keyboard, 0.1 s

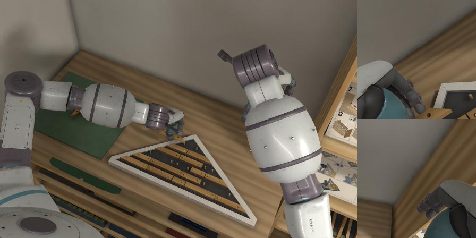R 266 822 728, 0 100 0, 78 0 62, 119, tips 21 -14 152, 30 130 154, 6 130 155. L 22 1308 985, -1 100 0, -43 -1 -90, 19, tips 22 -38 153, 34 -78 155, 9 -77 155. Base. Camera 1391, 3 78 63, 100 -3 0

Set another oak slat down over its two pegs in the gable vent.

L> d19 f1 s3 x15
